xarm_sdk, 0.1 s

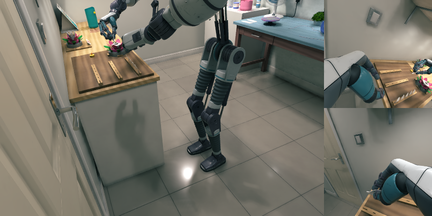R 539 -269 1041, 3 69 -72, 98 11 15, 0, tips 22 48 153, 34 64 155, 9 66 154. L 512 112 1080, -25 -79 -57, -97 20 14, 16, tips 22 -32 153, 23 -83 155, 9 -55 92. Base. Camera 791 1078 1398, -31 -77 -56, -91 41 -7
right.set_servo_cartesian([538.5, -268.7, 1041.5, 168.6, -42.3, 104.3])
right.set_gripper_position(0)
right.move_thumb(21.6, 47.6, 152.8)
right.move_index(33.6, 64.3, 155.2)
right.move_middle(8.8, 65.7, 153.9)
left.set_servo_cartesian([511.9, 111.5, 1079.7, 165.8, -54.2, -90.1])
left.set_gripper_position(115)
left.move_thumb(21.7, -32.5, 153.2)
left.move_index(22.6, -83.5, 155.3)
left.move_middle(8.7, -54.6, 92.5)
base.move(0.0, 0.0, 0.0)

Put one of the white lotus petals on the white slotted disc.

right.set_servo_cartesian([534.4, -277.1, 1040.8, 171.1, -39.0, 102.9])
right.move_thumb(22.0, 53.6, 151.0)
right.move_index(32.7, 60.8, 154.0)
right.move_middle(8.5, 63.0, 152.5)
left.set_servo_cartesian([511.9, 111.5, 1079.9, 165.9, -54.3, -90.2])
left.set_gripper_position(118)
left.move_thumb(21.6, -32.6, 153.2)
left.move_index(22.7, -83.7, 156.0)
left.move_middle(8.6, -54.8, 92.1)
base.move(0.1, 0.1, 0.0)
